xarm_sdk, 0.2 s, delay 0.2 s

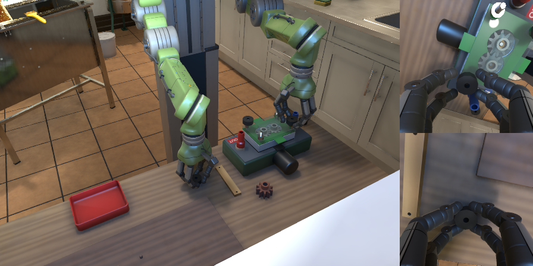R 499 -259 877, 1 -1 -100, 24 -97 1, 8, tips 19 -13 145, 18 11 145, -18 12 145, -18 -12 145. L 521 60 997, 0 0 -100, -93 -36 0, 26, tips 18 21 146, 18 -21 147, -18 -21 147, -18 21 147. Base. Camera 1087 -517 1548, -71 34 -61, 45 89 -3
right.set_servo_cartesian([499.2, -258.7, 876.8, 179.6, -0.2, 14.0])
right.set_gripper_position(55)
right.move_thumb(18.9, -12.8, 145.3)
right.move_index(18.4, 11.4, 145.3)
right.move_middle(-18.4, 11.5, 145.5)
right.move_ring(-18.4, -11.8, 145.4)
left.set_servo_cartesian([521.3, 59.8, 996.6, -179.8, 0.1, -69.2])
left.set_gripper_position(173)
left.move_thumb(18.1, 20.8, 146.3)
left.move_index(18.4, -20.9, 146.5)
left.move_middle(-18.4, -20.9, 146.8)
left.move_ring(-18.4, 21.1, 146.6)
base.move(0.0, 0.0, 0.0)

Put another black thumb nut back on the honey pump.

right.set_servo_cartesian([499.3, -258.6, 877.1, 179.7, -0.2, 14.0])
right.set_gripper_position(0)
right.move_thumb(18.8, -7.1, 143.2)
right.move_index(18.4, 2.5, 141.5)
right.move_middle(-18.4, 1.7, 141.7)
right.move_ring(-18.4, -1.0, 141.5)
left.set_servo_cartesian([520.9, 59.4, 996.1, -179.9, 0.0, -19.5])
left.set_gripper_position(115)
left.move_thumb(18.1, 16.7, 146.3)
left.move_index(18.4, -15.9, 146.5)
left.move_middle(-18.4, -15.3, 146.8)
left.move_ring(-18.4, 16.0, 146.6)
